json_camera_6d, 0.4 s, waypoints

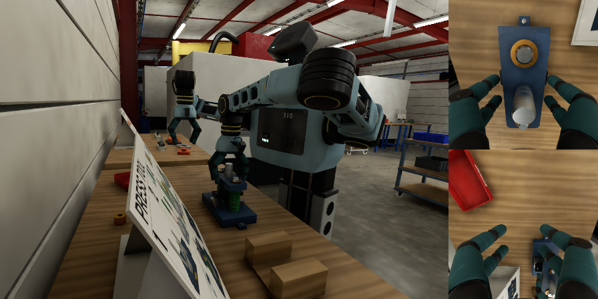R -152 -36 877, -5 98 19, 93 -2 37, 49, tips 19 -32 131, 19 32 131, -19 32 131, -19 -32 131. L 13 86 730, -5 98 19, -93 3 -37, 70, tips 19 43 131, 19 -43 131, -19 -43 131, -19 43 131. Base. Camera 1220, 5 -98 -19
{"right": {"position": [-0.152, -0.036, 0.877], "rotation": [-0.365, -0.198, 0.910, 0.930, -0.024, 0.367], "gripper": 0.049, "thumb": [0.019, -0.032, 0.131], "index": [0.019, 0.032, 0.131], "middle": [-0.019, 0.032, 0.131], "ring": [-0.019, -0.032, 0.131]}, "left": {"position": [0.013, 0.086, 0.730], "rotation": [0.365, 0.196, -0.910, -0.930, 0.029, -0.367], "gripper": 0.070, "thumb": [0.019, 0.043, 0.131], "index": [0.019, -0.043, 0.131], "middle": [-0.019, -0.043, 0.131], "ring": [-0.019, 0.043, 0.131]}, "base": [0.000, 0.000, 0.000]}

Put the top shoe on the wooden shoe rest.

{"right": {"position": [-0.152, -0.036, 0.877], "rotation": [-0.366, -0.192, 0.911, 0.930, -0.027, 0.368], "gripper": 0.049, "thumb": [0.019, -0.033, 0.131], "index": [0.019, 0.032, 0.130], "middle": [-0.019, 0.032, 0.130], "ring": [-0.019, -0.032, 0.130]}, "left": {"position": [0.013, 0.087, 0.730], "rotation": [0.365, 0.200, -0.909, -0.930, 0.028, -0.367], "gripper": 0.055, "thumb": [0.019, 0.034, 0.130], "index": [0.019, -0.030, 0.130], "middle": [-0.019, -0.031, 0.130], "ring": [-0.019, 0.031, 0.130]}, "base": [0.000, 0.000, 0.000]}
